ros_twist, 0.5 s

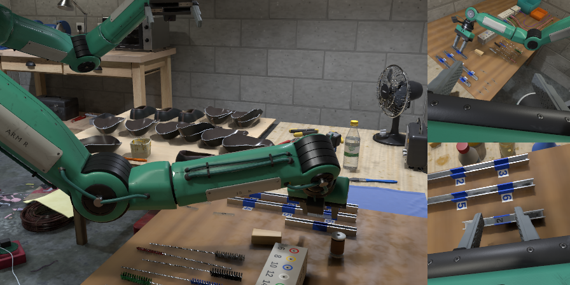R 795 -291 48, 40 52 -76, 79 -62 -1, 49. L 586 108 416, -5 -88 -47, -100 7 -1, 110. Camera 315 -1065 479, 29 91 -30, 95 -30 0

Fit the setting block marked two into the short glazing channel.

right_twist: {linear: {x: 0.013, y: 0.003, z: -0.032}, angular: {x: 0.00, y: 0.00, z: 0.00}}
right_gripper: {position: 0.039}
left_twist: {linear: {x: 0.000, y: 0.000, z: 0.000}, angular: {x: 0.00, y: 0.00, z: 0.00}}
left_gripper: {position: 0.110}
